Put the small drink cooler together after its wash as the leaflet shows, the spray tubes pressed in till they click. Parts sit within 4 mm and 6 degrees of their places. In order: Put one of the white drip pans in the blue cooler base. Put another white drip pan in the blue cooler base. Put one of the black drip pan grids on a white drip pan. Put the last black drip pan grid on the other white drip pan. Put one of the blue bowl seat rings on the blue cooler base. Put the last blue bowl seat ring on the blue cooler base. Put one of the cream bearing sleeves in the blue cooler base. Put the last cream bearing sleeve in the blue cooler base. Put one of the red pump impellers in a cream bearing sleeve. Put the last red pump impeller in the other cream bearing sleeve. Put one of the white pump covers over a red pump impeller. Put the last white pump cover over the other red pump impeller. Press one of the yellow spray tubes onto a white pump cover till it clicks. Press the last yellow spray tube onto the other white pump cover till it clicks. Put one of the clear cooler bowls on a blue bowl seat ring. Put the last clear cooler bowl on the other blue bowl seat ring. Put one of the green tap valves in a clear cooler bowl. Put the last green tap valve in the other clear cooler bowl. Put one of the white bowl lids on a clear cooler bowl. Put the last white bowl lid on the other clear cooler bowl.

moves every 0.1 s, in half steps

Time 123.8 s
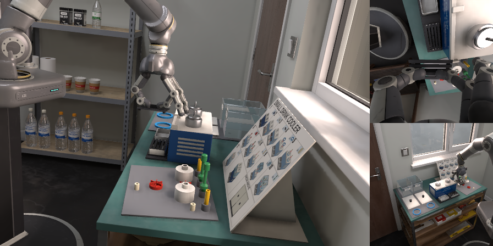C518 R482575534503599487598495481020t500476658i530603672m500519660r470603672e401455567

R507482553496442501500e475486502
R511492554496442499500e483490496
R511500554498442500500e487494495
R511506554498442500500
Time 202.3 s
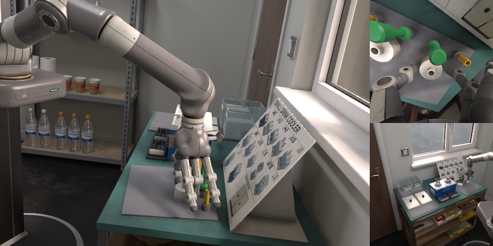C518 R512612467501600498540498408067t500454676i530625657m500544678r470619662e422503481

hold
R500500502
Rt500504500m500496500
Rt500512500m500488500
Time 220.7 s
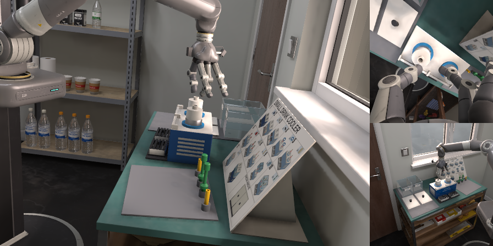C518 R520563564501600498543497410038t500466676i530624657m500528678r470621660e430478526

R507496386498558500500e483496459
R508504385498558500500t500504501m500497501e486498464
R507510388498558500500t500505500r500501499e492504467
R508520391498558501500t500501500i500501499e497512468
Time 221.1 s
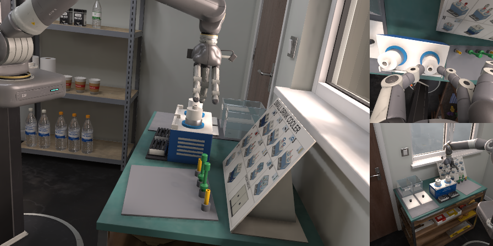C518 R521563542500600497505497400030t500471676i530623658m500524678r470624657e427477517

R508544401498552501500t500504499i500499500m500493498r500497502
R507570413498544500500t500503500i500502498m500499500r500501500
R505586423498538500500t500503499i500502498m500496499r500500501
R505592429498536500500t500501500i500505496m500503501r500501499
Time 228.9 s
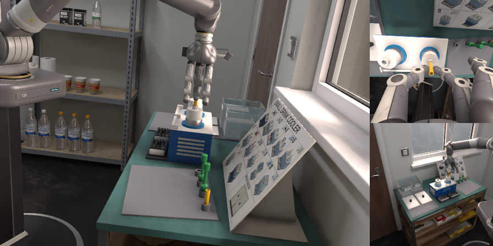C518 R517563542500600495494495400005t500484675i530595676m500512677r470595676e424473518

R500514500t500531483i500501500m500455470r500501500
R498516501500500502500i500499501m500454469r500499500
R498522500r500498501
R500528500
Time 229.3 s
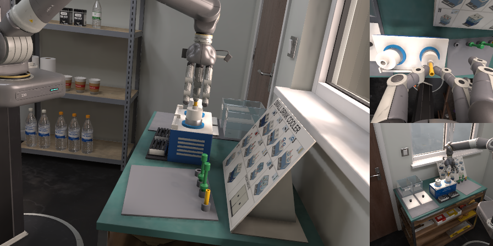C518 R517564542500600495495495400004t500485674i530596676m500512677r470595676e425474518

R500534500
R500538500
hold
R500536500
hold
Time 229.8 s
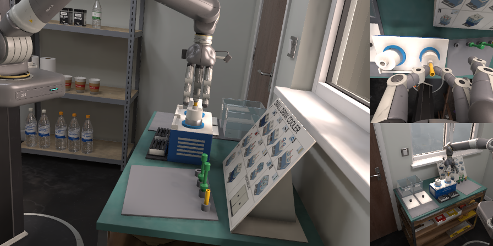C518 R517564542500600495494495400004t500486673i530595676m500513676r470595676e425474518

hold
R500524498
R500512498
R500502500
R498494500
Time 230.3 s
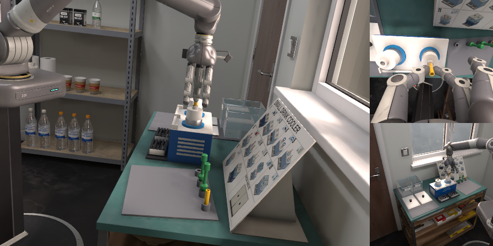C518 R517564542499600495495495400004t500485674i530595676m500512677r470595676e425474518

R498492500500500500500
R500490500
hold
hold
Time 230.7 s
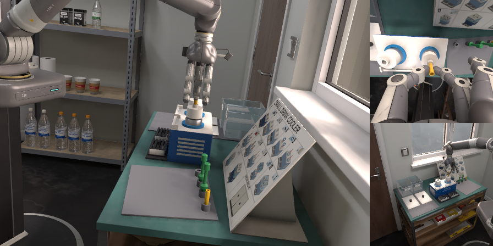C518 R517562542499600495494494400004t500485674i530595676m500512677r470595676e424473519

hold
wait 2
R500504500
R500508500
R500508500
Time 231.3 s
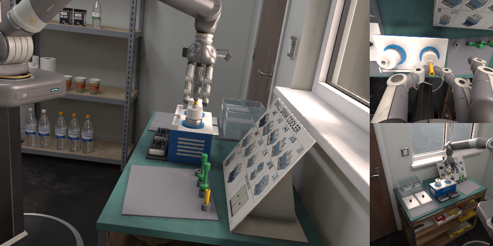C518 R517563542499600494495494400004t500485674i530595676m500512677r470595676e425473519

R498506500t500523489i500499500m500463479
Rt500508497i500499500m500486495
Rt500499500i500501500m500501500
Rt500498500i500501500m500502500
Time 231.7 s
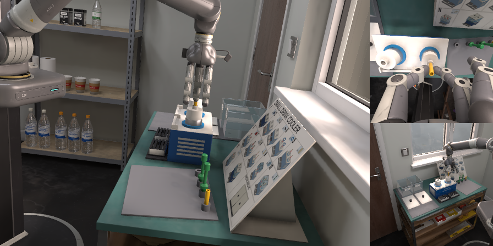C518 R517564542500600495495495400007t500483675i530595676m500513678r470595676e425473519

Rt500498500m500503500
Rt500497500m500503500
Rt500493500i500514492m500507500r500514492
Rt500493501i500517490r500517491
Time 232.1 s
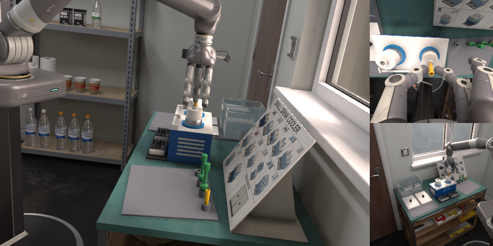C518 R517564542499600495495495400015t500480675i530599675m500518677r470598675e425474518

R500500500t500495501i500516490r500517490
Rt500499501i500516489r500515490
Rt500500501i500513490r500513490
hold
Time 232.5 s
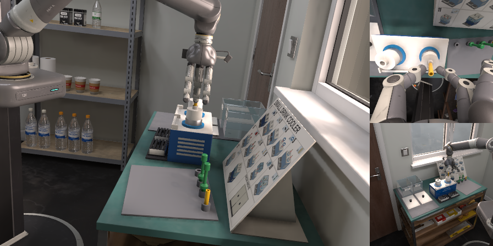C518 R517564542499600495495495400023t500475676i530621660m500522678r470619662e425474518

Ri500503497r500505496
Ri500505496m500500501r500503498
hold
R500496500i500503497
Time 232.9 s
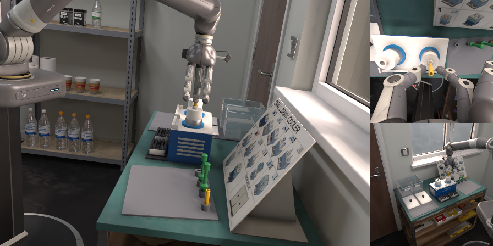C518 R517564542499600495495495400023t500476676i530624658m500522678r470624658e425474518

R500476500r500501499e496498499
R500454498e491492502
R501442486e489488503
R503446472500504500500e490490500
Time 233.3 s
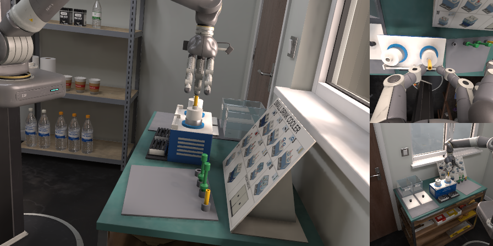C518 R517555541500600495495495400023t500476676i530624657m500522678r470623658e423472519

R507476440500508500500
R511508412500512500500
R514534394500514500500
R513548388500514500500
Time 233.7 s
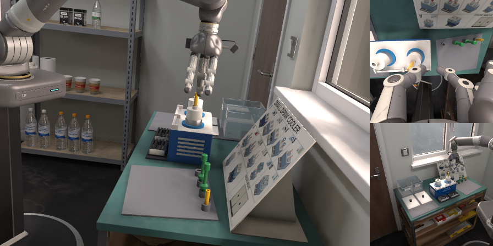C518 R519555523499600495486495401023t500476676i530624657m500522678r470623658e423474514

R514554386500516500500e511536453
R512556385500516500500e514542452
R514554386500514500500e515546456
R513552388498514500500e516548461
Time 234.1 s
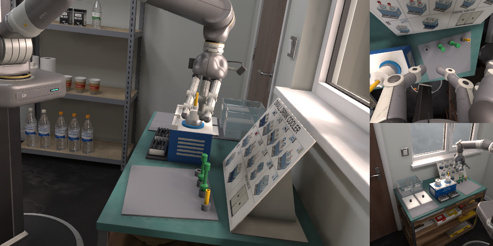C518 R522567498498600496475495403023t500476676i530624657m500522678r470623658e426483504

R513554388499516498500
R514554386499516498500
R514554386500514500500
R512558392500514500500
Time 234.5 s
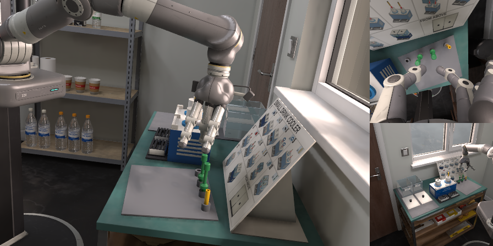C518 R524578476498600496465495407023t500476676i530624657m500522678r470623658e431497496

R511570404498514500500
R509578420499512498500
R508572450
R503554478498502500500
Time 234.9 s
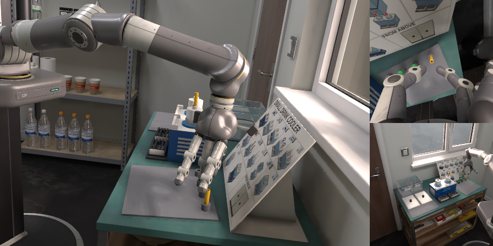C518 R527596455497600497456496410023t500476676i530624657m500522678r470623658e437516493

R501528496
R502512500
hold
hold
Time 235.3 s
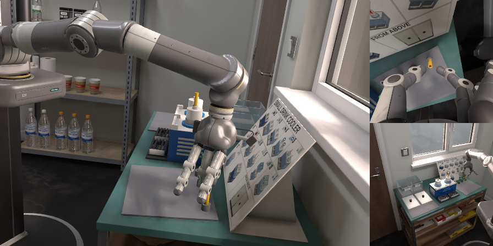C518 R527600454497600496456495411023t500476676i530624657m500522678r470623658e437518493

hold
hold
hold
R501516502
R501534504
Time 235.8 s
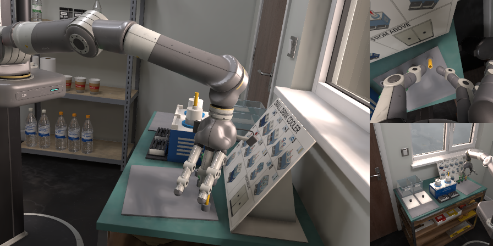C518 R527601455497600496456495410023t500476676i530624657m500522678r470623658e438519493

R501540502
R500534500
R500518500
R500506500
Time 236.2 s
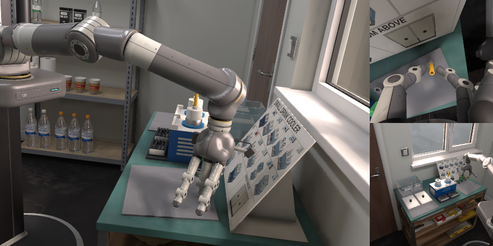C518 R527608455497600496456495411023t500476676i530624657m500522678r470623658e438522492

hold
Rt500505500m500495500
Rm500494500
Rt500506500m500494500
Rt500506500m500494500
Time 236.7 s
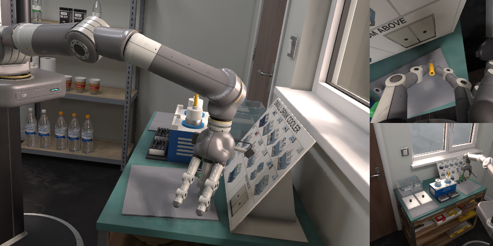C518 R527608455497600496456495410014t500480676i530624657m500517679r470623658e438522492

Rt500505500m500494500
Rt500502500m500497500
Rt500505498i500498502m500491496r500500499
Rt500510495i500493506m500483492r500497503
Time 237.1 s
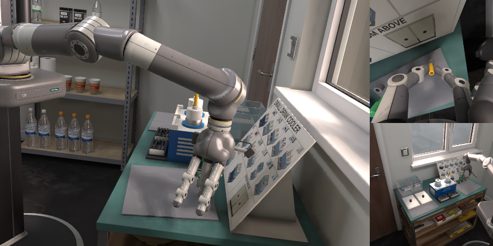C518 R527608455497600496456495410008t500483676i530624657m500514679r470623659e438522492

Rt500514493i500493506m500477488r500493506
Ri500492506m500478490r500492506
Rt500514494i500492506m500478490r500492506
Ri500492506r500493505
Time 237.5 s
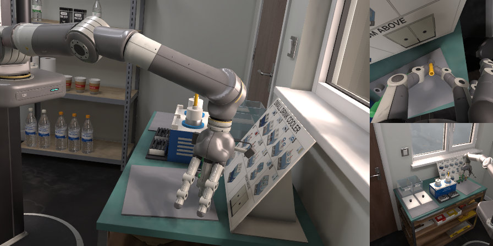C518 R527608455497600496456495410006t500484675i530615665m500513678r470613667e438522492

Ri500492505r500493505
R500496500i500492505r500494504
R500476500i500492505
R500454500i500492505r500499500e492480498
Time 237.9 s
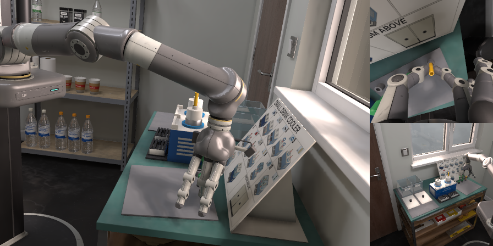C518 R527606455497600496456495410006t500484675i530605671m500513678r470606671e438521493

R500444502i500493503r500499500e492476500
R499440504i500496502r500497501e493472504
R499426522500496500500i500497501r500495503
R496412542500490500500i500496502r500494503
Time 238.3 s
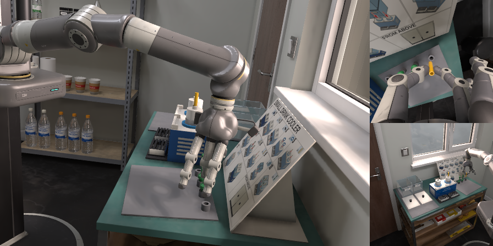C518 R527595456498600496456495410006t500484675i530598675m500513678r470603672e436513493

R488412565500486500500
R486422583500482500500
R480438598500478502500i500499500r500497501
R475454609501476502500
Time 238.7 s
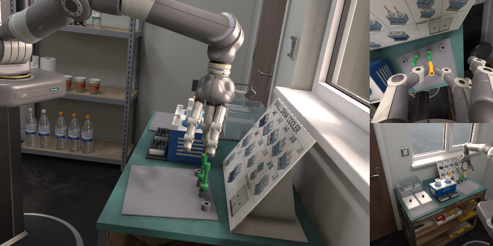C518 R524575475499600494470494405006t500484675i530595677m500513678r470598675e429492497

R472464613502474500500r500497501e463436518
R468466612502474500500
R467466609502476500500
R470466612502476500500
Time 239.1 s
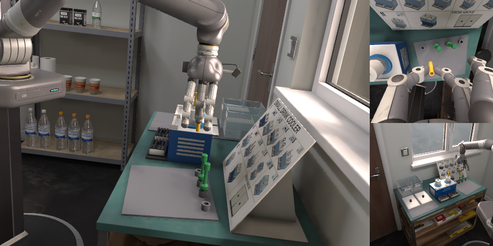C518 R517567500500600494489495401006t500484675i530594676m500513678r470595676e421478502

R472468613501474502500
R474466613500474502500e484466533
R478466614500476500500
R484466614502476500500
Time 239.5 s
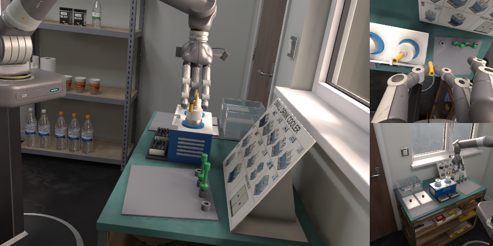C518 R512560525501600494508494401006t500484675i530595676m500513678r470595676e416469510

R490468615501474502500
R498472617501474502500
R508480617502474500500e525508539
R517490615500474500500e538518540
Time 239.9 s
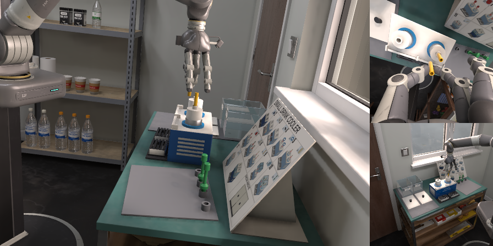C518 R511553551502600495528495404006t500484675i530595676m500513678r470595676e419468520

R526504611500476500500e548528547
R534514603502478500500
R527524573502484500500
R519528542500490498500
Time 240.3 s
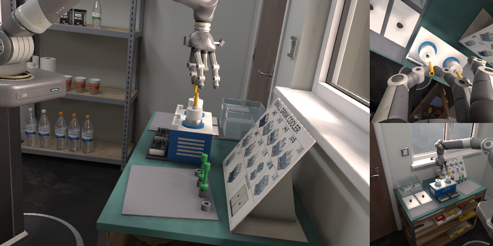C518 R517556573501600495544495410006t500484675i530595676m500513678r470595676e429475530

R510518517
R504508507
hold
hold
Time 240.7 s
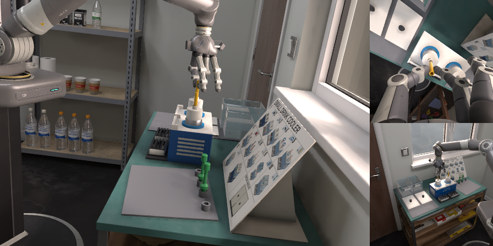C518 R519559576502600495545495411006t500484675i530595676m500513678r470595676e431477532

hold
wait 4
R500502500498500500500
R500504500496500499500
R498506500
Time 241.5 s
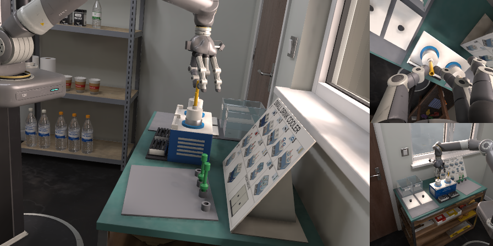C518 R519559576503600494545493411006t500484675i530595676m500513678r470595676e431477532

R498506500
R500508498
R500508498
R500508500
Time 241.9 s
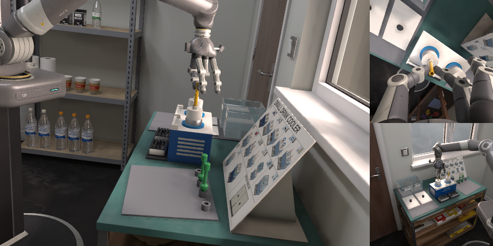C518 R519561575503600494545493411006t500484675i530595676m500513678r470595676e431477532

R500506500
R500504500
R500502500
hold
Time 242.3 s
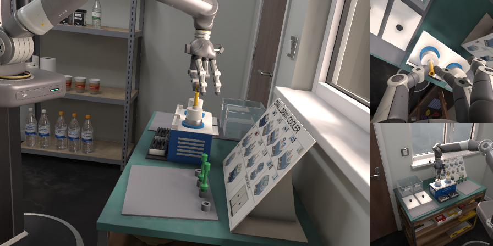C518 R519562575503600494545493411006t500484675i530595676m500513678r470595676e432477532

hold
R500504500t500522490i500503499m500466481r500503499
R500510500t500531483m500453469
R500514500t500532482i500501500m500453467r500501500
R498516500i500499500m500452467r500498501
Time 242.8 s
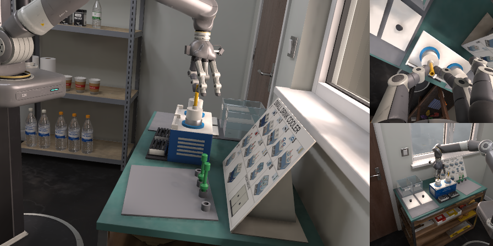C518 R519563576503600494545493411005t500485675i530597675m500513678r470597675e432478532

R498522500i500498501
R500528498t500530484
R500534500
R500536500
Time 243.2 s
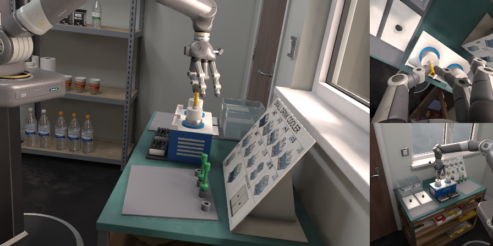C518 R519564575504600494545492411004t500486674i530595676m500513677r470596676e432478532

hold
R500536498
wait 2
R500524498
R500512498e505508495
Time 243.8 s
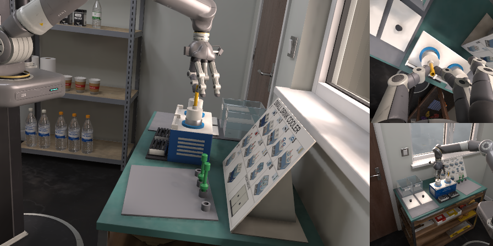C518 R519564576504600494545492411004t500486674i530595676m500514677r470595676e432478532

R500502498e503506497
R500494498e502502500
R500492500t500531483i500499500m500452468r500499500
R500490502
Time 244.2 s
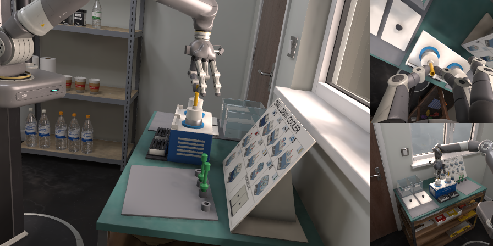C518 R519563575503600494545493411004t500485675i530595676m500513677r470595676e432478532

hold
R500498500
hold
hold
hold
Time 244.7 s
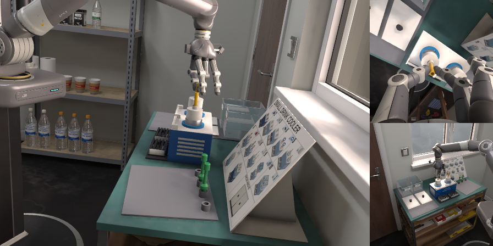C518 R519562575503600494545493411004t500486674i530594676m500513677r470594676e432478532

R500504500
R500508500
R498508500
R498506500t500524488m500462478
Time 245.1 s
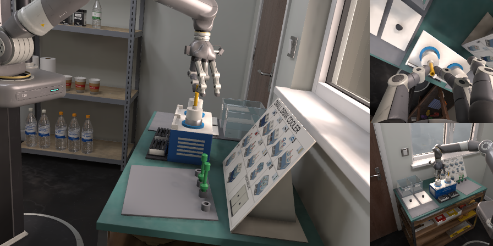C518 R519564575503600494545493411004t500486675i530594676m500513677r470594676e432478532

Rt500508497m500486495
Rt500499500m500501500
Rt500498500m500502500
Rt500497500m500503500
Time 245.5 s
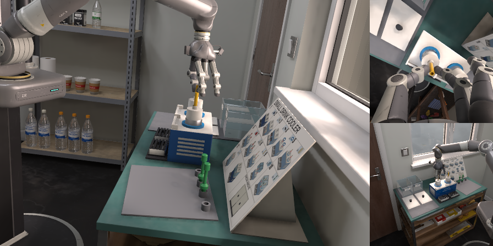C518 R519564576503600494545493411009t500483675i530594676m500516678r470594676e432478532

Rt500497500m500503500
Rt500492500i500515492m500507500r500514493
Ri500520489m500505500r500520489
Rt500496501i500520488r500520488
